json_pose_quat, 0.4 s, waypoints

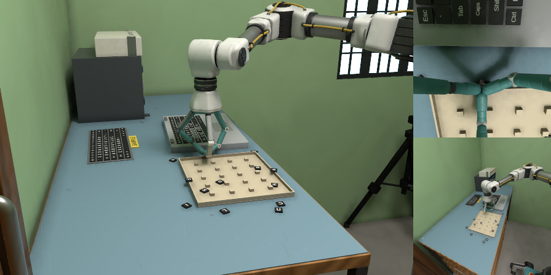R 597 -266 -6, 0 0 -100, -86 51 0, 1, tips 0 -9 168, 6 4 167, -4 2 167. Base. Camera 796 733 415, -19 -93 -33, -98 20 0
{"arm": {"position": [0.597, -0.266, -0.006], "rotation": [0.002, -0.496, 0.868, 0.001], "gripper": 0.001, "thumb": [0.000, -0.009, 0.168], "index": [0.006, 0.004, 0.167], "middle": [-0.004, 0.002, 0.167]}, "base": [0.000, 0.000, 0.000]}

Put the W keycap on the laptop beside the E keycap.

{"arm": {"position": [0.597, -0.266, -0.007], "gripper": 0.025, "thumb": [0.000, -0.018, 0.168], "index": [0.017, 0.010, 0.168], "middle": [-0.017, 0.009, 0.168]}}
